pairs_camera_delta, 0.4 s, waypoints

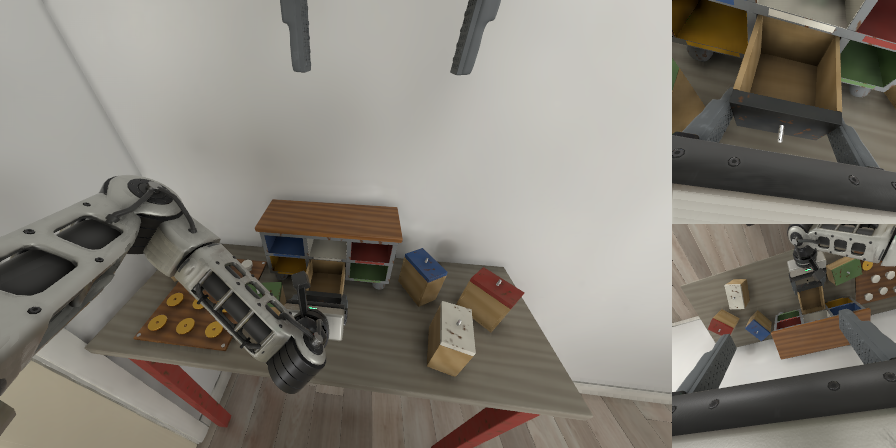R 33 -127 171, 0 79 62, -99 -10 12, 110. L -32 168 516, 10 -7 99, 99 7 -9, 90. Base. Camera 531, 0 -79 -62

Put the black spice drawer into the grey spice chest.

R: position x=+0 y=+0 z=+0 | L: position x=+4 y=-21 z=+26 rotation rx=+0.1 ry=+0.0 rz=+0.0 grip=-9 | base forward=+0 left=+0 turn_left=+0.0
